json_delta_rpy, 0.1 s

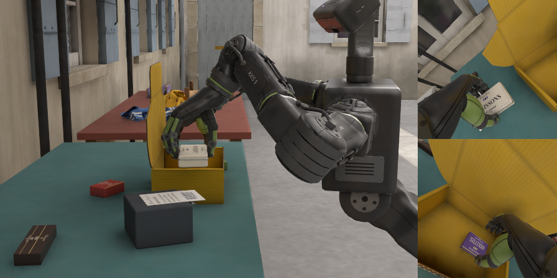R 436 45 85, 1 0 -100, 98 22 1, 67, tips 15 6 125, 21 88 126, 4 88 125, -13 87 122, -27 86 109. L 355 326 150, 0 0 -100, -98 -21 0, 54, tips 17 -10 124, 21 -79 126, 3 -78 126, -13 -78 122, -27 -74 109. Base. Camera 45 1443 390, 23 -96 -18, -97 -24 -1

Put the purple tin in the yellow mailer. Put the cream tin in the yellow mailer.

{"right": {"position": {"x": -1.1, "y": -12.2, "z": 10.8}, "rotation": {"roll": 0.0, "pitch": 0.0, "yaw": 1.1}, "grip": 0.75, "thumb": {"thumb_x": -0.1, "thumb_y": -3.9, "thumb_z": 0.0}, "index": {"index_x": -0.3, "index_y": 4.1, "index_z": 0.0}, "middle": {"middle_x": -0.1, "middle_y": 3.2, "middle_z": -0.1}, "ring": {"ring_x": 0.0, "ring_y": 3.7, "ring_z": 0.0}, "little": {"little_x": -1.1, "little_y": 6.0, "little_z": -1.0}}, "left": {"position": {"x": 8.5, "y": -24.6, "z": -3.1}, "grip": 0.41, "thumb": {"thumb_x": -1.5, "thumb_y": -0.1, "thumb_z": 0.0}, "middle": {"middle_x": 1.0, "middle_y": 0.2, "middle_z": -0.2}}}
